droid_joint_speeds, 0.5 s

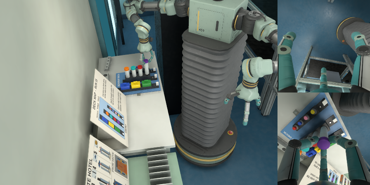R joints 71 78 -84 140 108 -102 25, 302 -338 173, 1 -1 -100, 35 94 -1, 29, tips 0 -23 146, 20 11 146, -19 11 147. L joints 84 65 -75 105 -133 124 -93, 455 382 271, 0 0 -100, 0 -100 0, 142, tips 0 82 147, 71 -41 147, -71 -41 147. Torso joints 511. Base. Camera 1297 593 1136, -51 -53 -67, -65 75 -11

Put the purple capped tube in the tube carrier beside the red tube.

[-0.07, -0.01, -0.02, -0.02, -0.10, 0.06, -0.03, 0.90, 0.000, 0.000, 0.000, 0.000, 0.000, 0.000, 0.000, 0.000, 0.000, 0.00, 0.00, 0.00, 0.00, 0.00, 0.00, 0.00, 0.00, 0.000, 0.000, 0.000, 0.000, 0.000, 0.000, 0.000, 0.000, 0.000, 0.000, 0.000, 0.000, 0.000]
